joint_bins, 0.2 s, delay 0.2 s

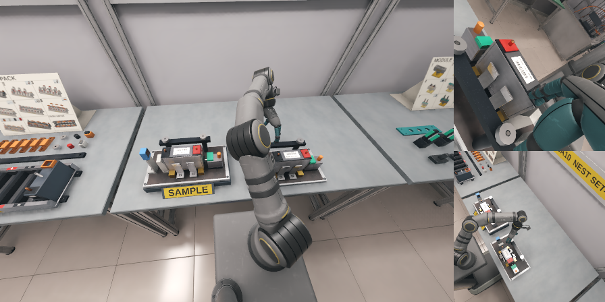R joints 150 -46 120 69 14 113 133, 441 -74 168, -1 2 -100, -95 -31 1, 81, tips 13 -10 103, 18 89 104, 4 89 106. Torso joints 518. Base. Head -6 53. Camera 14 152 633, 60 -6 -80, -10 -100 0

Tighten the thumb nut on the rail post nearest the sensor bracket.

126 125 121 121 122 121 99 255 128 128 128 128 128 128 128 128 128 128 128 128 128 128 128
